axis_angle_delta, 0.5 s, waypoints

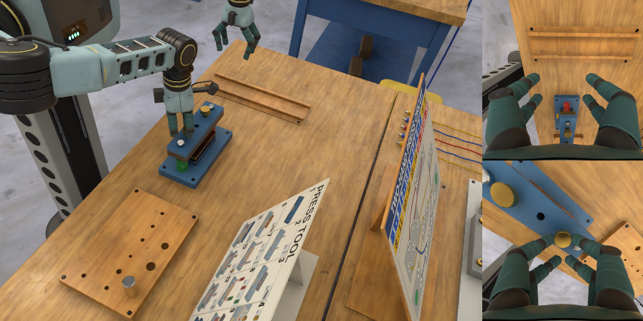R 404 -53 140, 0 0 -100, 63 -77 0, 21, tips 18 -18 131, 19 19 131, -19 11 129, -19 -10 128. L 397 263 191, 0 0 -100, 100 1 0, 66, tips 19 41 131, 19 -41 131, -19 -41 131, -19 41 131. Camera 791 -629 803, -24 62 -74, 90 43 7

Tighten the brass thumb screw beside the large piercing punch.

right position: 0.0 2.3 0.0; rotation: 0.00 0.00 -1.00 79.0; gripper: 0.7; thumb: 0.0 0.6 -0.2; index: 0.0 -0.8 -0.3; middle: 0.0 0.0 -0.1; ring: 0.0 0.1 -0.1
left position: 0.0 -0.1 0.0; rotation: 0.36 0.14 -0.92 0.3; gripper: 6.7; thumb: 0.0 0.1 0.0; index: 0.0 0.0 0.0; middle: 0.0 0.0 0.0; ring: 0.0 0.1 0.0
